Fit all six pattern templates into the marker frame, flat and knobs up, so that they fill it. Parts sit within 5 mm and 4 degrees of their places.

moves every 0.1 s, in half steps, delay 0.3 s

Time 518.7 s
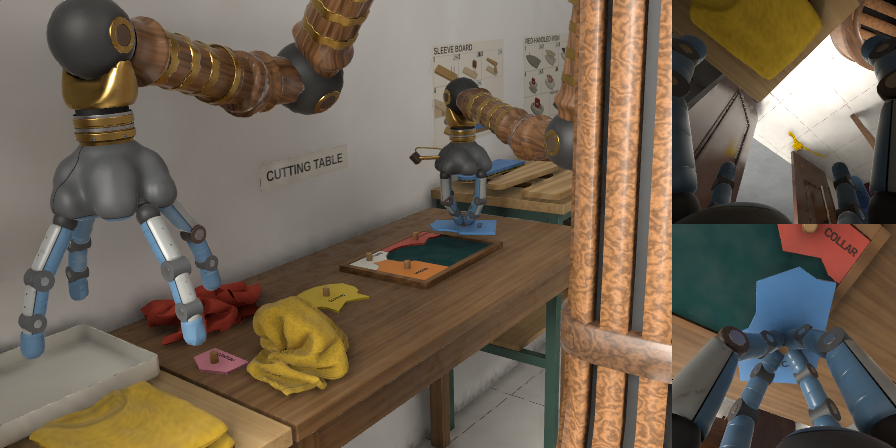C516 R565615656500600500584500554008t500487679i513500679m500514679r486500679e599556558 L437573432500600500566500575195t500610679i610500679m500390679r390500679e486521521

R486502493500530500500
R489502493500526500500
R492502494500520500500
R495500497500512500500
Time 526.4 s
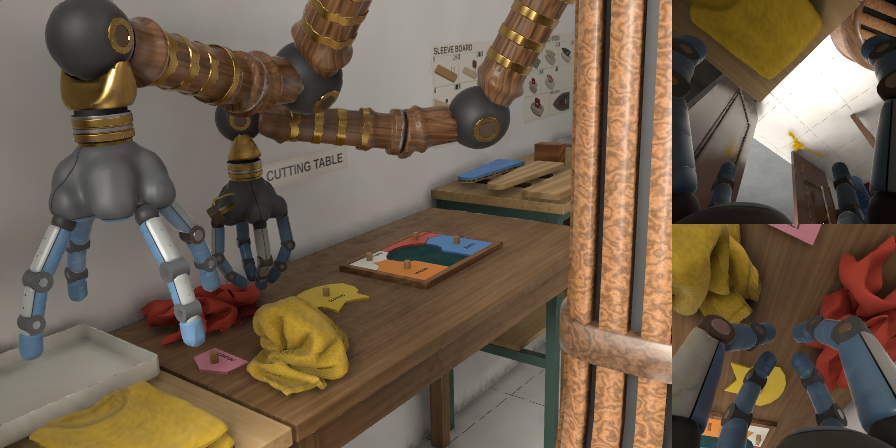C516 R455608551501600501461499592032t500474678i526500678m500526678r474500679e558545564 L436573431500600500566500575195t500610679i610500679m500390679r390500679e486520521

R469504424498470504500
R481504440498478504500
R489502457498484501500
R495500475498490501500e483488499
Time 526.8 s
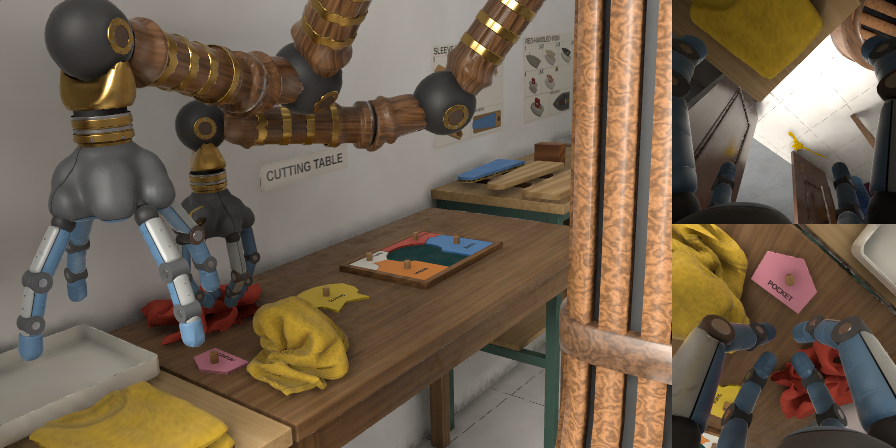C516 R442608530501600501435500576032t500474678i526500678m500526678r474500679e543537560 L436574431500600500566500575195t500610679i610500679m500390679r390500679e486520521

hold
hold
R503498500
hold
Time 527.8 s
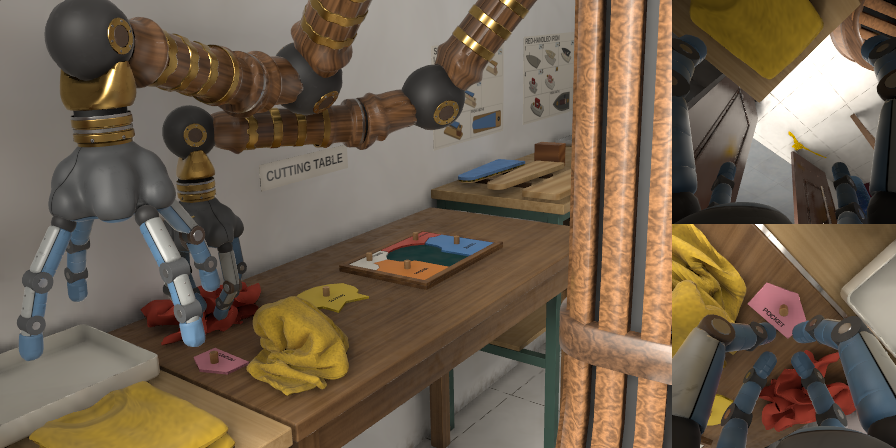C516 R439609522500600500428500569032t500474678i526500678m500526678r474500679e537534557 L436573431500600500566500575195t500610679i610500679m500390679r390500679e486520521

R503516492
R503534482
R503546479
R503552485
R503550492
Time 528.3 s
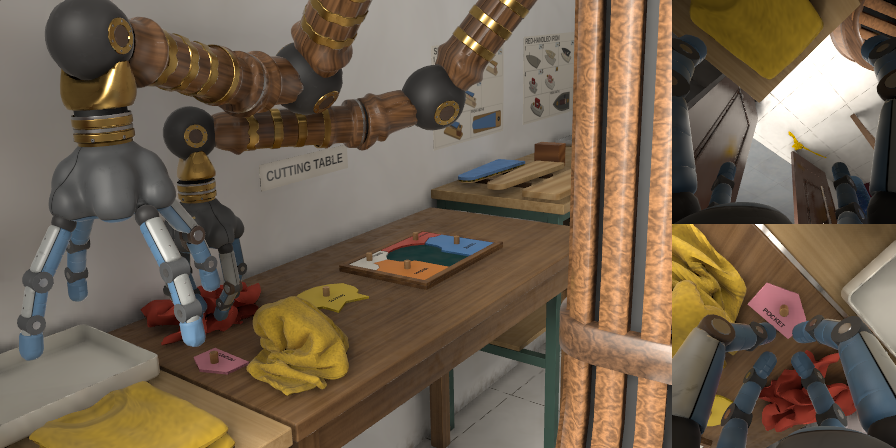C516 R439611521500600500428500569032t500474678i526500678m500526678r474500679e537534557 L436573431500600500566500575195t500610679i610500679m500390679r390500679e486520521

R503542500
R503528500
R503516500
R503506500
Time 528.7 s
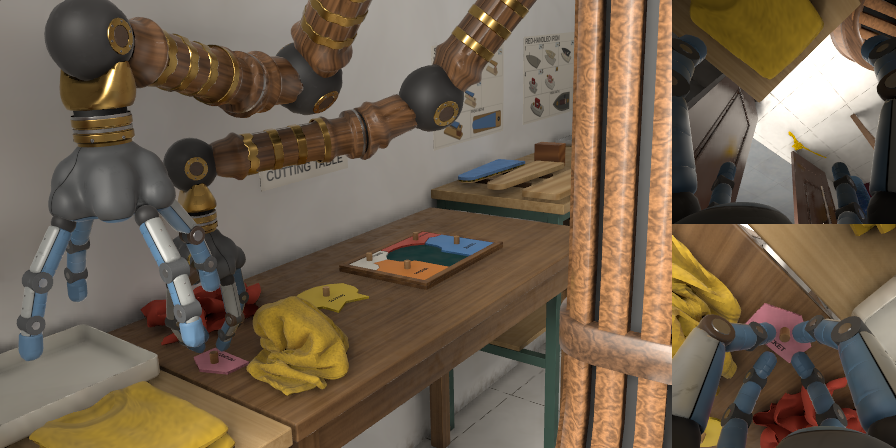C516 R439622518501600500428500569032t500474678i526500678m500526678r474500679e536534553 L436574431500600500566500575195t500610679i610500679m500390679r390500679e486520521

hold
hold
Rt500504500i496500500m500496500r505500500
hold
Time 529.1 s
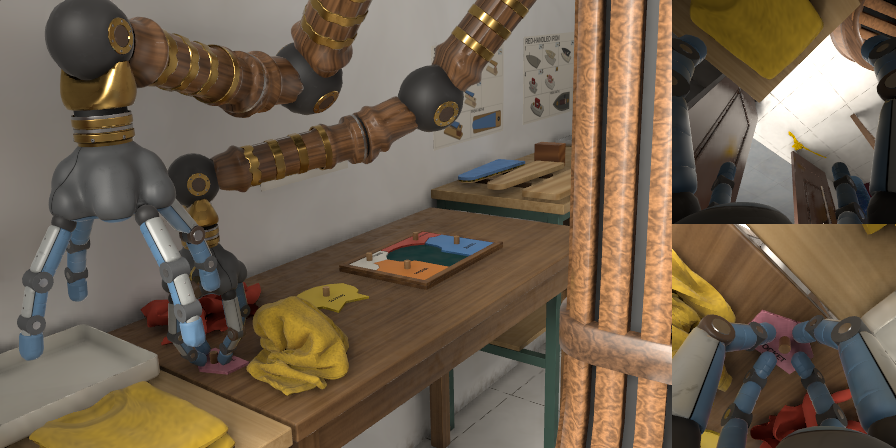C516 R439627518500600500428500569032t500474678i526500678m500526678r474500679e536534551 L436573431500600500566500575195t500610679i610500679m500390679r390500679e486520521

Rt500504500i496500500m500496500r505500500
Rt500504500i496500500m500495500r505500500
Rt500504500i496500500r505500500
Rt500504500i496500500m500495500r505500500
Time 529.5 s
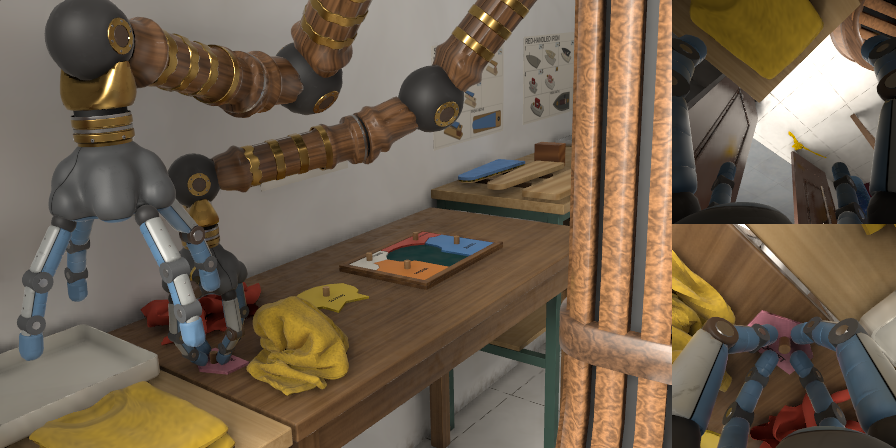C516 R439627518500600500428500569026t500478678i523500679m500523679r478500679e536534551 L436573431500600500566500575195t500610679i610500679m500390679r390500679e486520521

Rt500504500i495500500m500495500r506500500
Rt500504500i495500500m500495500r506500499
Rt500504500i495500500m500495500r506500499
Rt500505500i499500500m500499500r501500499
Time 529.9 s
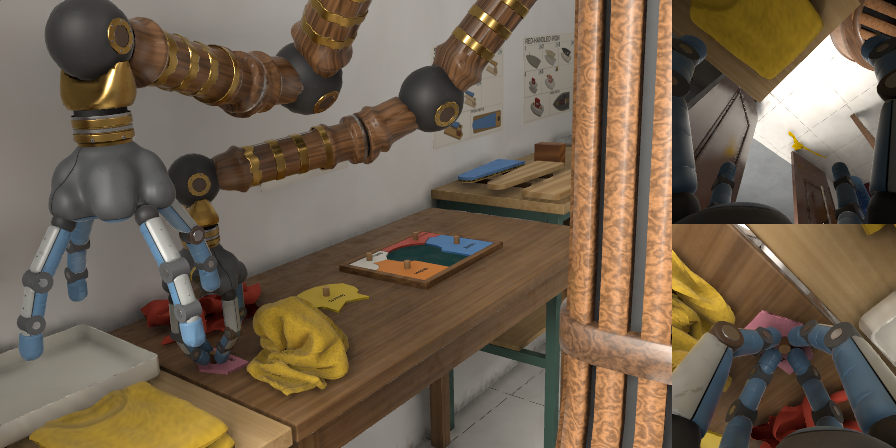C516 R439627518500600500428500569016t500482679i519500679m500518679r483500679e536534551 L436573431500600500566500575195t500610679i610500679m500390679r390500679e486520521

Rt500504497i493500495m500492495r508501495
Rt500509494i485500491m500484490r516501490
Rt500512491i479499487m500478486r522500486
Rr521500487
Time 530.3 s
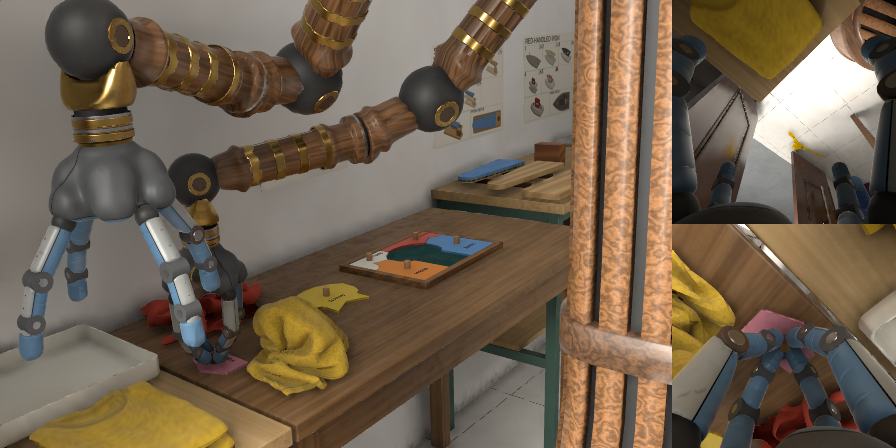C516 R439627518500600500428500569011t500486680i516501680m500516680r486500680e536534551 L436573431500600500566500575195t500610679i610500679m500390679r390500679e486520521

Ri480500488r520500488
Rm499480488
R503494500
R503486500
R503472500
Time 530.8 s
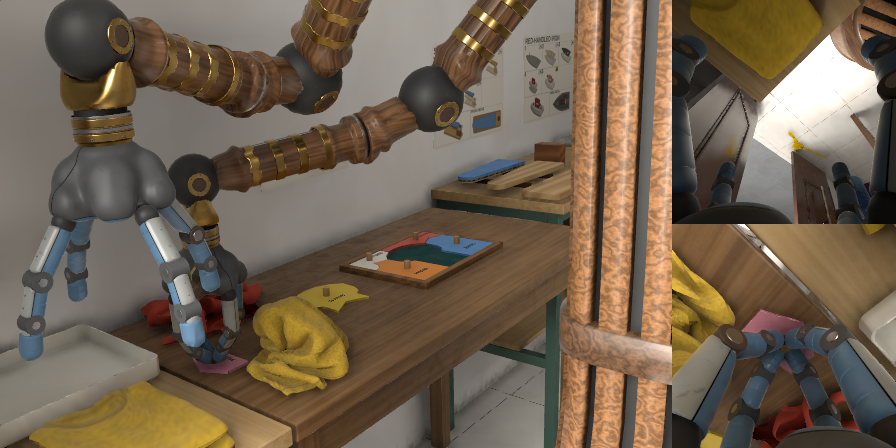C516 R439627518500600500428500569008t500486678i515500678m501514678r488499678e536534551 L436573431500600500566500575195t500610679i610500679m500390679r390500679e486520521

R503458500
R503456500
R503466500
R503480500
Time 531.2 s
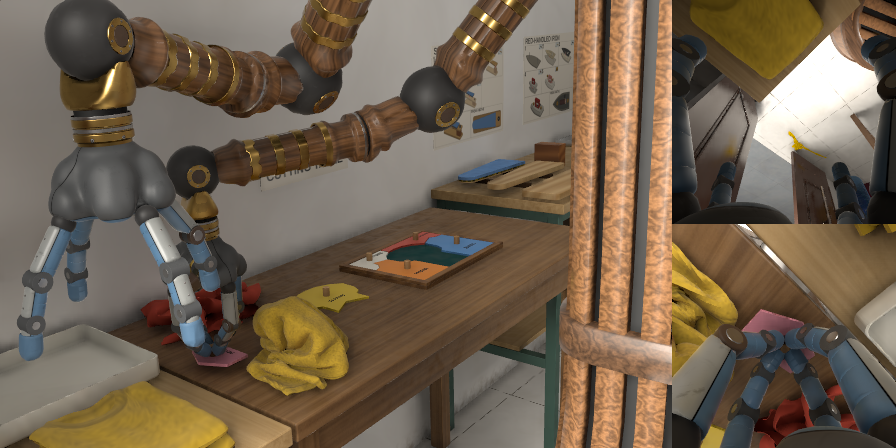C516 R439623518500600500428500569008t500486678i515500678m500514678r487499678e537535552 L436573431500600500566500575195t500610679i610500679m500390679r390500679e486520521

R501490502
hold
R503498500
hold
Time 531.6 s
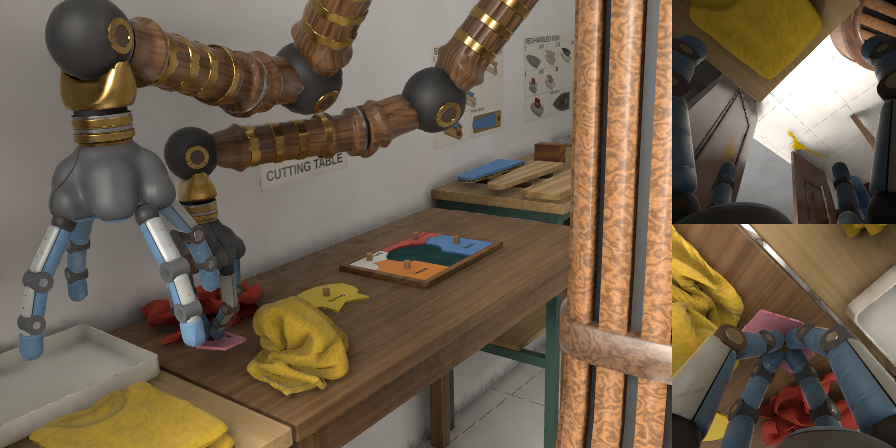C516 R439616518500600500428500569008t500486678i515500678m500514678r487499678e537535554 L436573431500600500566500575195t500610679i610500679m500390679r390500679e486520521

R504490505500504500500
R504478517500508500500
R507468536500514500500e507500523
R514466556500520500500
R524472574500524500500
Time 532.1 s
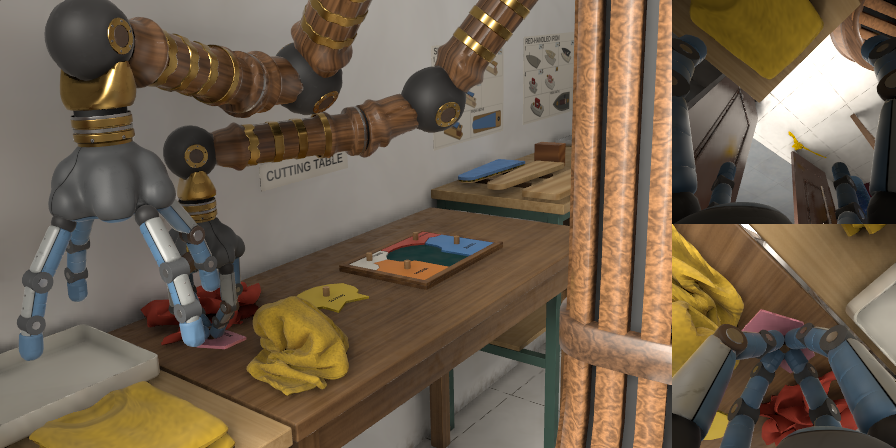C516 R439616518500600500428500570008t500486678i515500678m500514678r487499678e537535554 L436573431500600500566500575195t500610679i610500679m500390679r390500679e486520521

R534482586500526500500
R547490589500528500500
R559496584502528499500
R568500579500528497500
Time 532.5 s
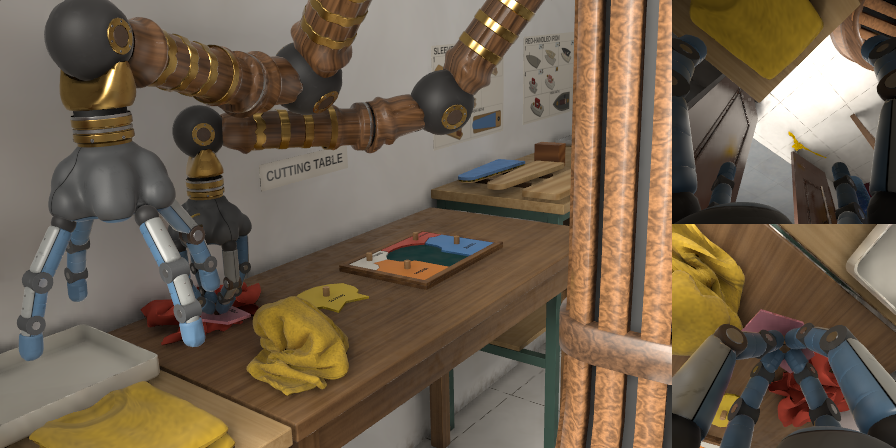C516 R442609530499600500439500579008t500486678i515500678m500514678r487499678e543538560 L436573432500600500566500575195t500610679i610500679m500390679r390500679e486520521

R572502575500528497500e566530507
R575502573502526499500e570528498
R580504569502526499500e569528486
R581506565502528499500
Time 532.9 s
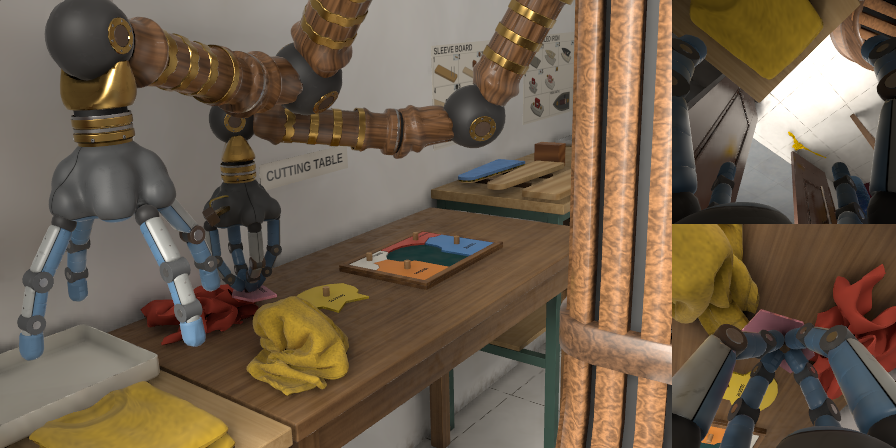C516 R454608549499600499458501591008t500486678i515500678m500514678r487499678e558545563 L436573431500600500566500575195t500610679i610500679m500390679r390500679e486521521

R583508566503528497500
R581508565503528497500
R581508565500528497500
R583508563500526497500
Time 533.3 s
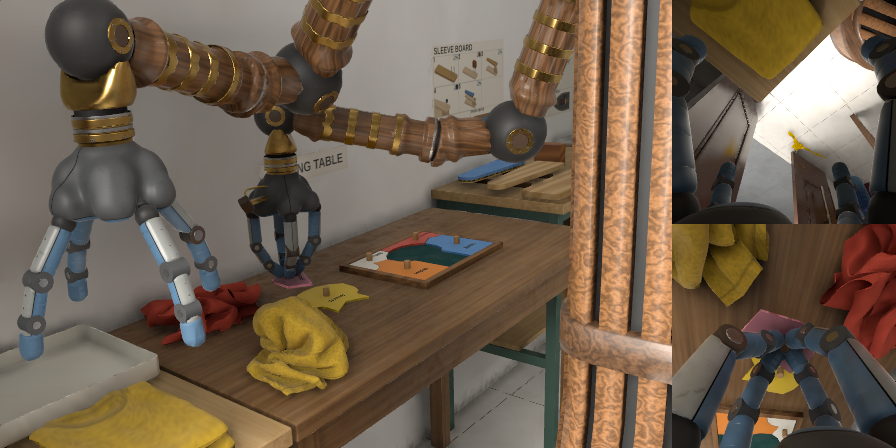C516 R471609565499600499478501597008t500486678i515500678m500514678r487499678e575552559 L436573431500600500566500575195t500610679i610500679m500390679r390500679e485521521

R583508563503526497500
R584508562503528497500
R584508562502528499500
R582508562502528499500
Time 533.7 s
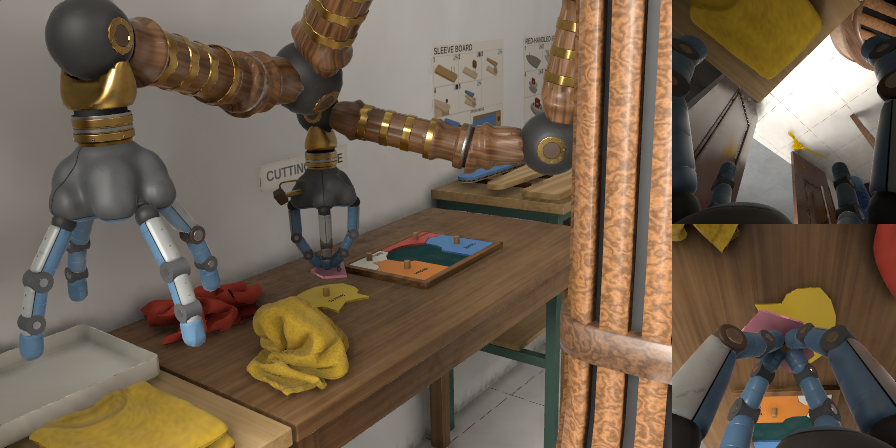C516 R488610580499600499499501600008t500486678i515500678m500514678r487499678e588556550 L436573431500600500566500575195t500610679i610500679m500390679r390500679e486521521

R582508562502526499500
R584508562500526497500
R584508562500528497500
R582508562502528499500
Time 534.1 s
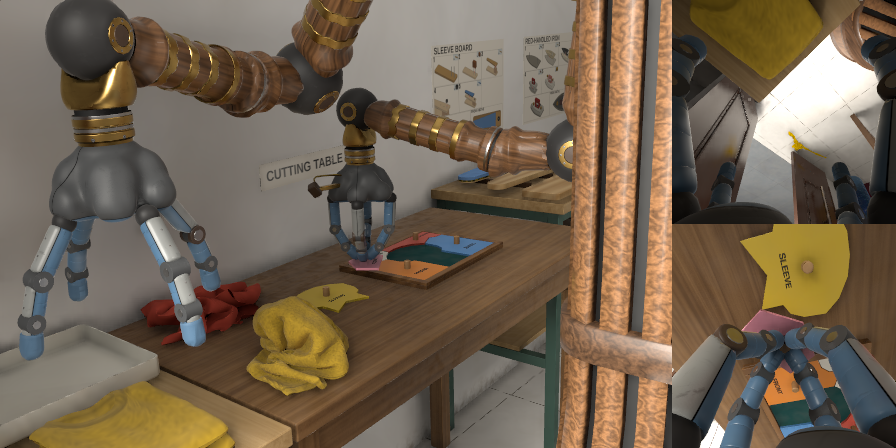C516 R507612594499600499521501598008t500486678i515500678m500514678r487499678e595558540 L437573431500600500566500575195t500610679i610500679m500390679r390500679e486521521

R582508562502528499500i480501488m500481488r519501489
R583508563502526499500
R583508560502526499500
R576506556502526499500
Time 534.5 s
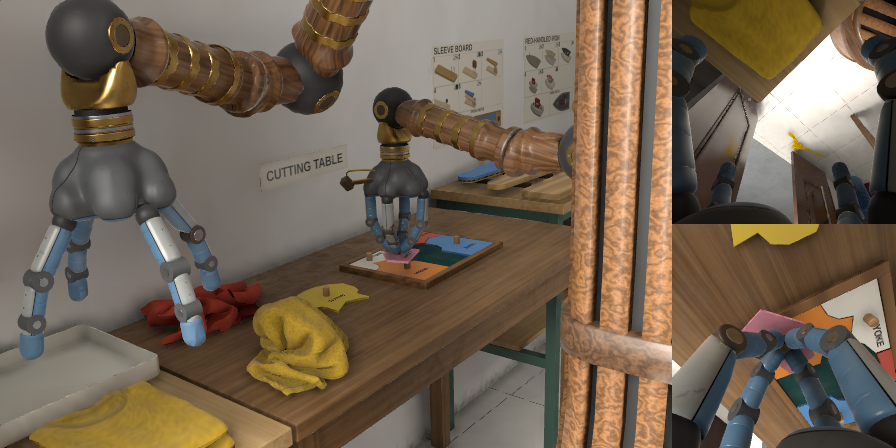C516 R525614608499600499541501591008t500486678i515500678m500514678r487499678e599558536 L437573432500600500566500575195t500610679i610500679m500390679r390500679e486521521

R566504549502522499500
R552504540502516499500
R538502526502512499500
R523500515502508499500
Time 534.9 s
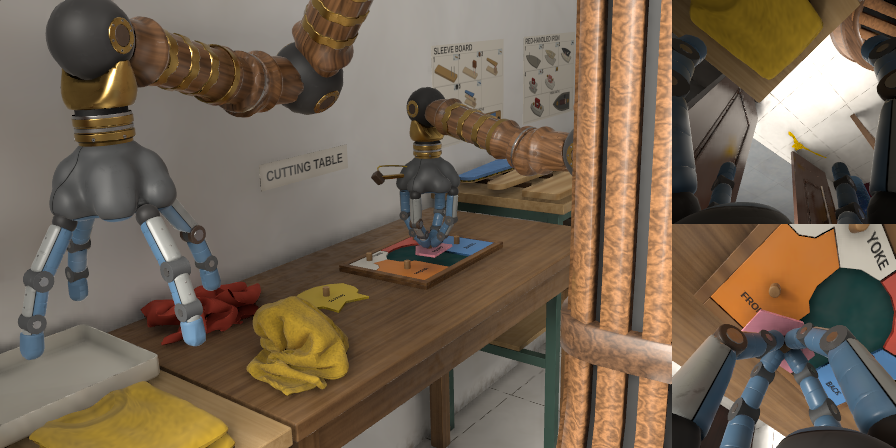C516 R543616622499600499559501581008t500486678i515500678m500514678r488499678e600558535 L437573432500600500566500575195t500610679i610500679m500390679r390500679e486521521

hold
hold
hold
hold
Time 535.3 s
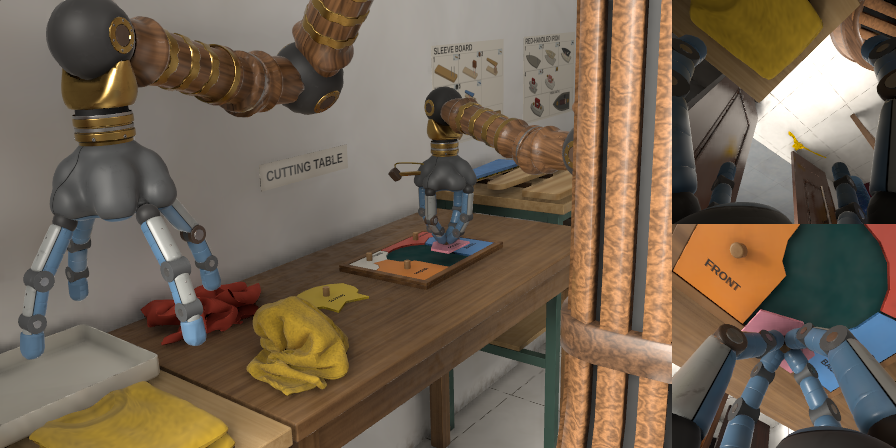C516 R551617628499600500566500575008t500486678i515500678m500514678r488499678e600558537 L437573432500600500566500575195t500610679i610500679m500390679r390500679e486521521

hold
R500500497
hold
hold
hold
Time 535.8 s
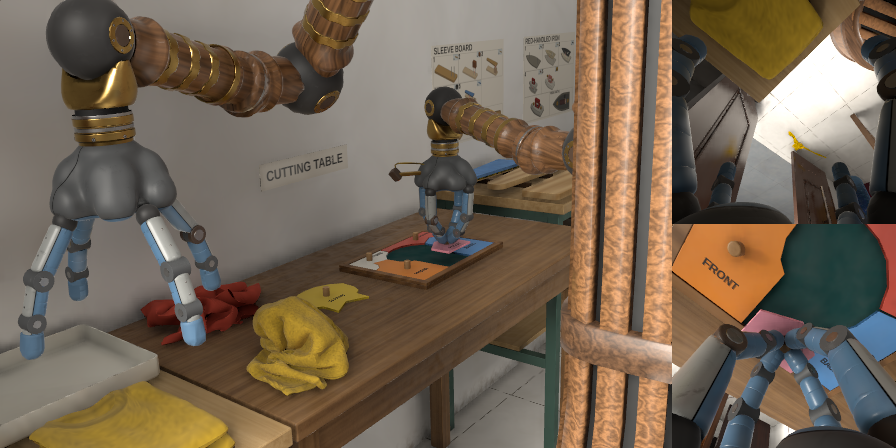C516 R551617628500600500566500575008t500486678i515500678m500514678r488499678e600558537 L437573432500600500566500575195t500610679i610500679m500390679r390500679e486521521

R500510500
R500522500
R502524499
R500522497
R500516497
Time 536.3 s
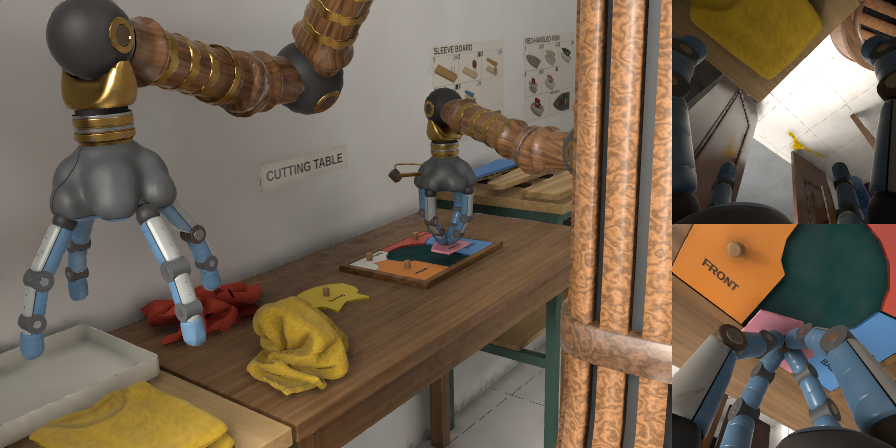C516 R551618628500600500566500575008t500486678i515500678m500514678r488499678e600558537 L437573432500600500566500575195t500610679i610500679m500390679r390500679e486521521

R502510499500502500500
R502508499
R502506499
R503502497
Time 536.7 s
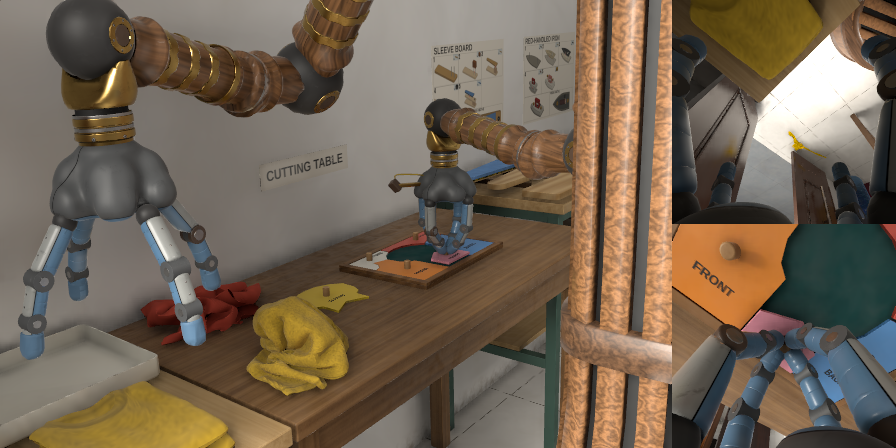C516 R551623628500600500566500575008t500486678i515500678m500514678r488499678e601558536 L437573432500600500566500575195t500610679i610500679m500390679r390500679e486521521

R505500496
hold
hold
hold
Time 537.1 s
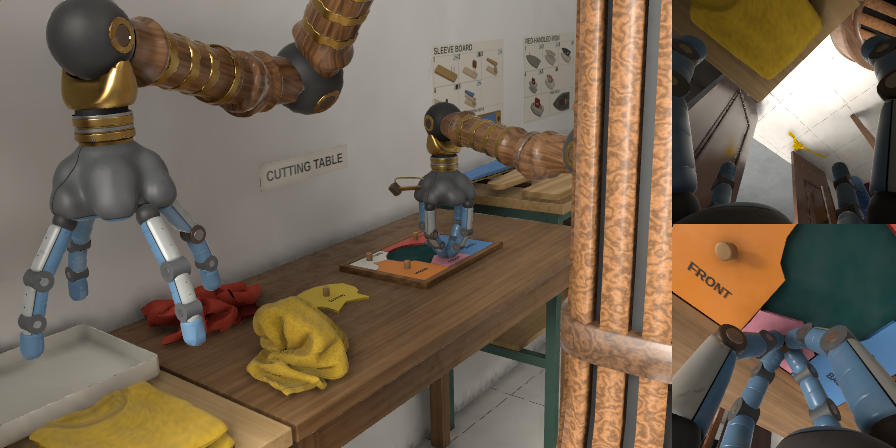C516 R551625628500600500567500574008t500486678i515500678m500514678r488499678e601558536 L437573432500600500566500575195t500610679i610500679m500390679r390500679e486521521

Rt500506497i490501495m500490495r510501495
Rt500499500i499500500m500499500r501500500
Ri501500500m500501500r499500500
Rt500499499i501500499m500501499r499500499
Rt500499499i502500499m500502499r498500499
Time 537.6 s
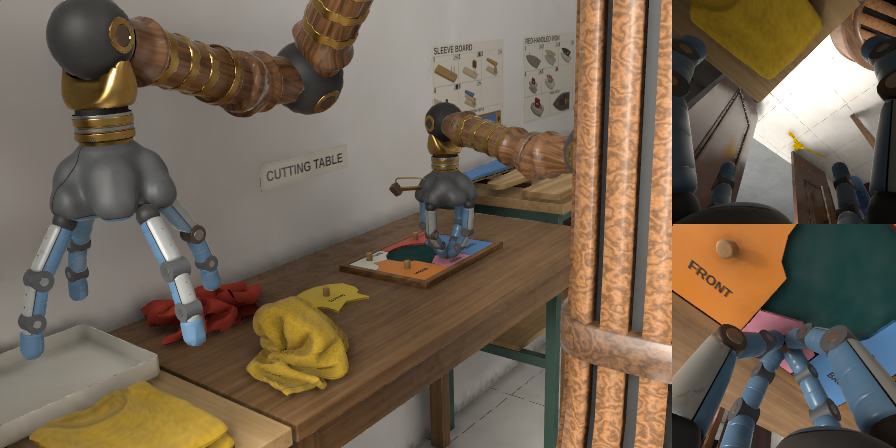C516 R551625628500600500567500574009t500486678i515500678m500514678r487499679e601558536 L437573432500600500566500575195t500610679i610500679m500390679r390500679e486521521

Rt500498499i502500499m500502499r497500499
Rt500491501i509500500m500510500r488500500
Rr490501500
Ri506500501r492501501
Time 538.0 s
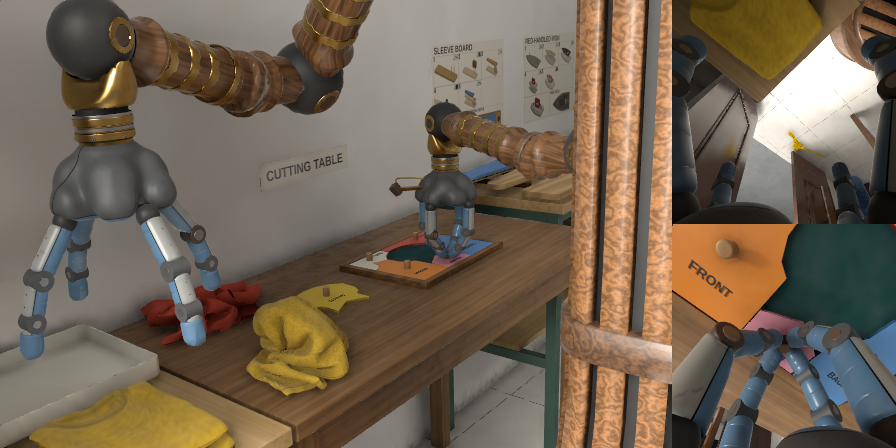C516 R551625628500600500567500574013t500484677i518500678m500516678r485499678e601558536 L437573432500600500566500575195t500610679i610500679m500390679r390500679e486521521

hold
hold
R502498499t500499500
R502492499
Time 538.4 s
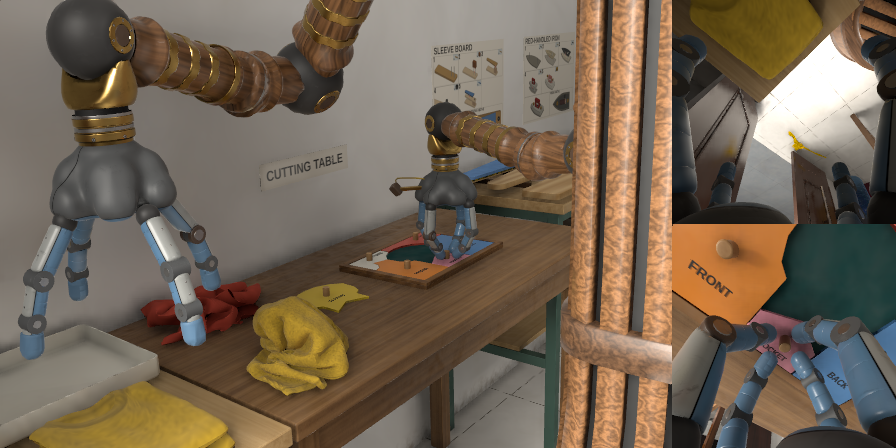C516 R551625628500600500567500574030t500475678i525500678m500525678r475500678e601558536 L437573432500600500566500575195t500610679i610500679m500390679r390500679e486521521

R502482499
R502470499
R502460499
R491454492500496500500
R472452482500492500500
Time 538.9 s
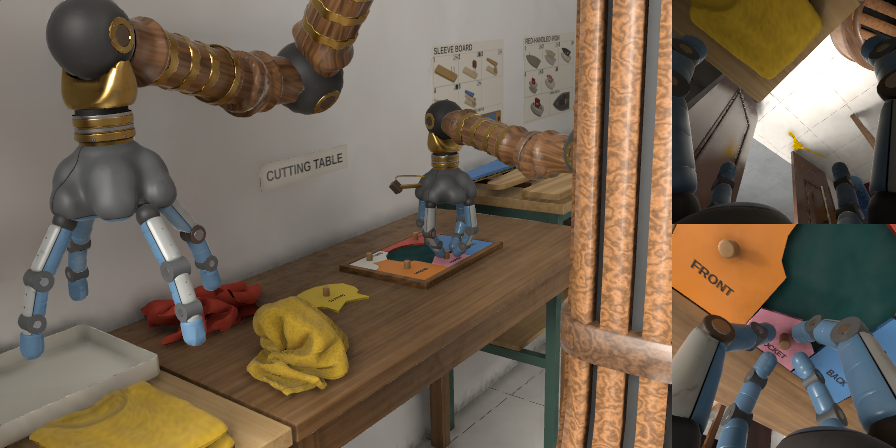C516 R552623628500600500567500574032t500474679i526500679m500526678r475500679e601558536 L437573432500600500566500575195t500610679i610500679m500390679r390500679e486521521

R449462468500490500500
R426478453499488498500
R411488445499486498500
R407492443498486501500
